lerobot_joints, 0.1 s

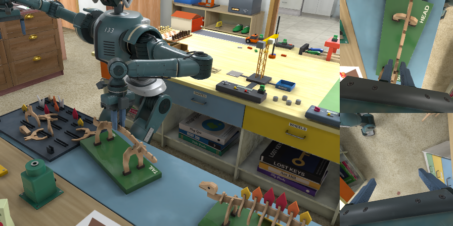R joints 130 82 -105 96 -81 114 -75, 367 -480 279, -1 0 -100, 100 2 -1, 110. L joints 80 94 -75 121 -93 91 -65, 343 435 147, 10 8 -99, -99 4 -9, 19. Torso joints 312. Base. Camera 875 1272 745, -60 -64 -49, -74 67 3
{"right_j1.pos": 130.5, "right_j2.pos": 82.0, "right_j3.pos": -105.4, "right_j4.pos": 96.4, "right_j5.pos": -81.4, "right_j6.pos": 114.5, "right_j7.pos": -75.5, "right_grip.pos": 100, "left_j1.pos": 79.8, "left_j2.pos": 94.1, "left_j3.pos": -74.9, "left_j4.pos": 121.5, "left_j5.pos": -93.3, "left_j6.pos": 91.0, "left_j7.pos": -64.6, "left_grip.pos": 18, "t1.pos": 311.9, "forward.pos": 0.0, "left.pos": 0.0, "turn_left.pos": 0.0}

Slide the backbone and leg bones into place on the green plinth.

{"right_j1.pos": 130.4, "right_j2.pos": 82.0, "right_j3.pos": -105.4, "right_j4.pos": 96.4, "right_j5.pos": -81.4, "right_j6.pos": 114.5, "right_j7.pos": -75.5, "right_grip.pos": 100, "left_j1.pos": 79.1, "left_j2.pos": 94.1, "left_j3.pos": -75.4, "left_j4.pos": 121.4, "left_j5.pos": -93.9, "left_j6.pos": 89.9, "left_j7.pos": -64.7, "left_grip.pos": 18, "t1.pos": 311.9, "forward.pos": 0.0, "left.pos": 0.0, "turn_left.pos": 0.0}
